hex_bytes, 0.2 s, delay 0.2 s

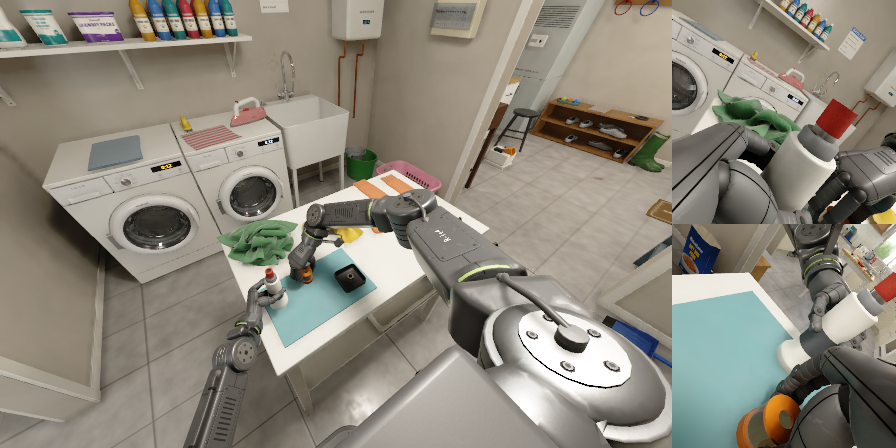R -99 627 429, 0 100 0, -70 0 -72, 33, tips 13 10 104, 20 55 106, 5 55 105, -9 33 56, -18 33 50. L -164 585 365, 68 25 69, 71 2 -70, 25, tips 14 -19 104, 20 -55 105, 6 -58 105, -9 -36 47, -18 -35 43. Base. Head -33 43. Camera 663, 0 69 73, 100 0 0

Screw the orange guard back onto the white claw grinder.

80580371A800800800CCE8008008007F77EE7FA8008008008008008008008017F4800800800800800800E05800800800800800800800800800800800800800800800800800800800800
